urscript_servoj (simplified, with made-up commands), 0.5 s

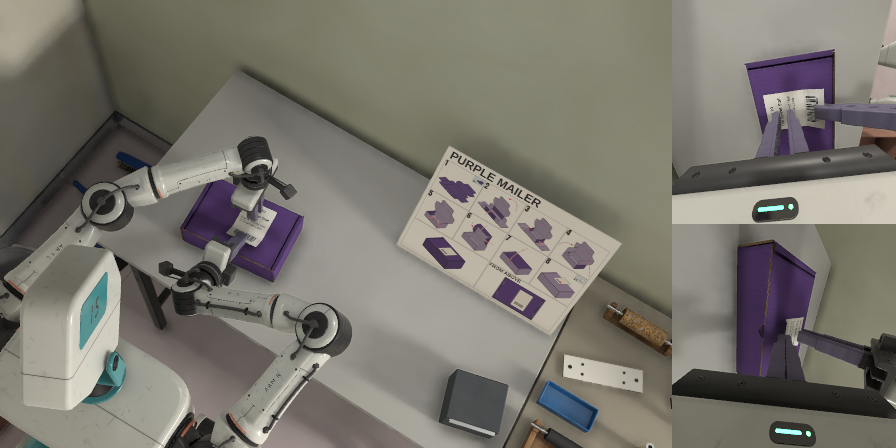R joints 112 15 -112 124 45 -83 24, 505 -15 96, 82 6 -58, 57 5 82, 0. L joints 103 -7 -94 36 -78 97 -42, 575 -9 105, -1 0 -100, -100 -8 1, 13. Torso joints 216. Base. Camera -60 -405 1686, 40 13 -91, 49 -87 9
right: servoj([1.9513, 0.2607, -1.9533, 2.1618, 0.7868, -1.4407, 0.4268])
right: rq_move(255)
left: servoj([1.7901, -0.1302, -1.6450, 0.6256, -1.3570, 1.6929, -0.7294])
left: rq_move(230)
set_torso([0.216])
set_base([0.000, 0.000, 0.0000])

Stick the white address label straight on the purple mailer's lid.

right: servoj([1.9504, 0.2630, -1.9539, 2.1599, 0.7866, -1.4359, 0.4236])
left: servoj([1.7530, -0.1099, -1.6570, 0.6720, -1.3707, 1.6508, -0.7075])
set_base([0.000, 0.000, -0.0001])
